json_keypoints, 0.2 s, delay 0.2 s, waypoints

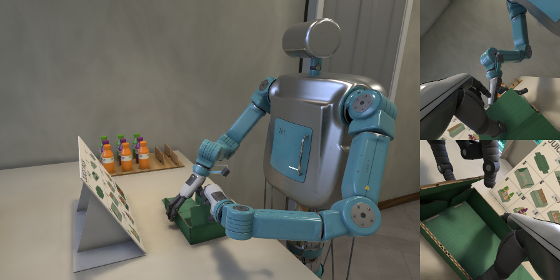R 460 -64 882, -15 -3 -99, 98 16 -15, 96, tips 15 -37 105, 21 131 107, 4 130 108. L 458 49 962, 4 -70 -71, -3 71 -70, 40, tips 15 -10 125, 15 -85 125, 6 -44 74. Base. Camera 787 809 1408, -39 -88 -27, -92 40 2
{"right": {"points": [478.1, -61.4, 1000.1, 403.5, -73.5, 890.4, 516.7, -55.4, 872.7], "thumb": [14.9, -36.6, 105.2], "index": [21.1, 130.7, 106.7], "middle": [4.4, 130.4, 108.0]}, "left": {"points": [453.6, 133.4, 1047.6, 457.0, 70.3, 941.3, 458.9, 27.8, 983.5], "thumb": [14.7, -9.6, 124.8], "index": [15.5, -85.2, 125.3], "middle": [6.1, -43.7, 74.3]}, "base": [0.0, 0.0, 0.000]}

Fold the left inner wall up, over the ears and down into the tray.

{"right": {"points": [471.4, -60.0, 983.7, 401.1, -71.9, 871.1, 515.2, -55.5, 857.9], "thumb": [21.1, -25.9, 112.0], "index": [20.9, 128.5, 107.5], "middle": [4.3, 130.4, 108.8]}, "left": {"points": [455.3, 187.4, 1057.5, 458.8, 117.3, 958.1, 460.1, 88.5, 986.8], "thumb": [15.3, -22.3, 124.7], "index": [15.5, -68.6, 125.3], "middle": [7.1, -43.6, 74.4]}, "base": [-0.1, -0.1, 0.000]}
